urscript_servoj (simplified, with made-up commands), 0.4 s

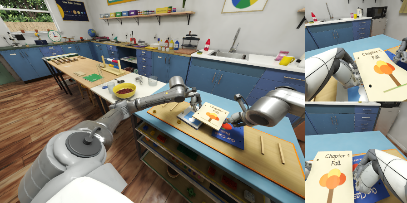R joints 88 47 -79 96 -115 66 -64, 665 -19 65, 6 49 -87, 86 -47 -21, 0, tips 22 48 87, 19 51 134, 6 47 81, -11 36 72. L joints 45 47 -34 113 54 -69 63, 686 136 67, -4 -50 -87, -100 9 0, 18, tips 15 -26 134, 16 -75 135, 7 -47 80, -10 -35 73. Torso joints 575. Base. Camera 124 55 488, 63 50 -59, 62 -78 0
right: servoj([1.5340, 0.8152, -1.3799, 1.6762, -2.0083, 1.1521, -1.1237])
right: rq_move(255)
right: set_thumb([0.022, 0.048, 0.087])
right: set_index([0.019, 0.051, 0.134])
right: set_middle([0.006, 0.047, 0.081])
right: set_ring([-0.011, 0.036, 0.072])
left: servoj([0.7805, 0.8135, -0.5874, 1.9656, 0.9456, -1.1969, 1.1021])
left: rq_move(210)
left: set_thumb([0.015, -0.026, 0.134])
left: set_index([0.016, -0.075, 0.135])
left: set_middle([0.007, -0.047, 0.080])
left: set_ring([-0.010, -0.035, 0.073])
set_torso([0.575])
set_base([0.000, 0.000, 0.0000])

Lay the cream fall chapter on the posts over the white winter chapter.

right: servoj([1.5754, 0.6139, -1.3830, 1.5748, -2.0552, 1.2294, -0.9987])
right: set_thumb([0.023, 0.048, 0.086])
left: servoj([0.7102, 0.9366, -0.5024, 1.9139, 1.1253, -1.1258, 0.9035])
left: set_thumb([0.014, -0.026, 0.134])
set_base([0.000, 0.000, 0.0001])
